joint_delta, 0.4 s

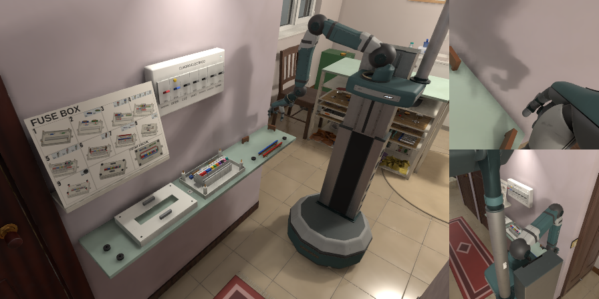R joints 80 67 115 -40 1, 158 -465 111, 1 -3 -100, 16 -99 3, 42, tips 15 7 125, 15 86 125, 6 43 74. Torso joints 888. Base. Camera 1576 354 936, -63 -55 -56, -67 74 3

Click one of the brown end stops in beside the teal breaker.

R499500500500500501t500500500i500500500m500501499 B460500499
